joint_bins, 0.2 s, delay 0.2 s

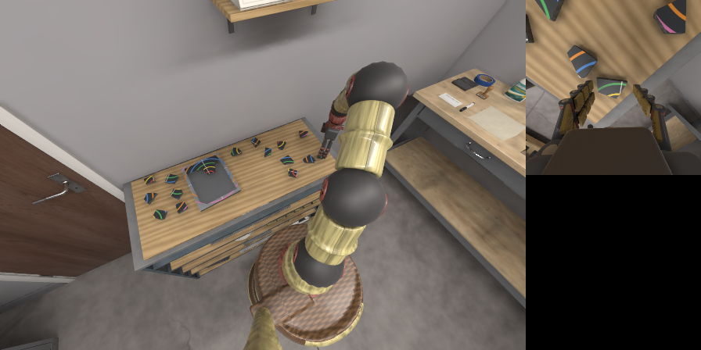R joints 44 24 33 81 1 42 -91, 477 -420 59, 0 1 -100, 73 -69 0, 81. Torso joints 274. Base. Camera 38 156 870, 46 -23 -86, -44 -90 0

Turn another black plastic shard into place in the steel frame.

128 128 128 128 128 128 128 157 128 128 128 128
